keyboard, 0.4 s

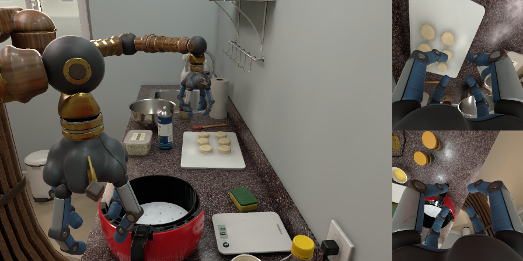R -167 368 420, 0 100 0, -93 0 36, 72, tips 0 -45 179, 46 0 179, 0 46 178, -46 0 179. L 4 454 1288, -1 100 0, -44 -1 -90, 72, tips 0 46 179, 46 0 179, 0 -46 179, -46 0 179. Base. Camera 1567, 1 40 92, 100 -2 0

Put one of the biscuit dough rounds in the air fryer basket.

R> x1 L> d38 f77 s30 e11
